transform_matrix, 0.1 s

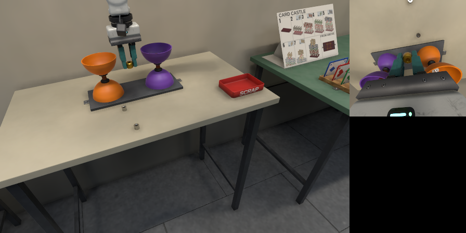R 716 244 170, 0 0 -100, 1 100 0, 24. Base. Camera 20 346 461, 74 -27 -61, -38 -92 -5
matrix: -1.000 0.005 -0.001 0.716 0.005 1.000 -0.001 0.244 0.001 -0.001 -1.000 0.170; gripper: 0.024
base: 0.000 0.000 0.000

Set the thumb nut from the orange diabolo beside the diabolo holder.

matrix: -0.993 0.117 -0.001 0.694 0.117 0.993 0.000 0.225 0.001 0.000 -1.000 0.129; gripper: 0.000
